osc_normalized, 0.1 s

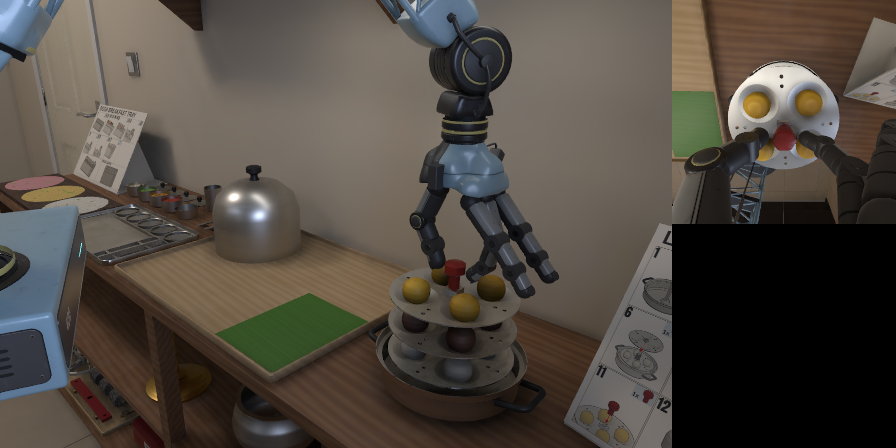R 672 -14 1022, 0 -1 -100, 35 -94 1, 40, tips 0 -33 176, 30 123 159, 0 30 178, -30 123 158. Camera 260 -597 1328, 34 88 -34, 93 -37 -1

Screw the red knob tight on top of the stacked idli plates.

[0.000, 0.000, 0.000, 0.004, 0.003, 0.291, 0.48, 0.000, 0.000, 0.000, 0.000, 0.004, -0.006, 0.000, 0.000, 0.000, 0.000, 0.000, 0.000]
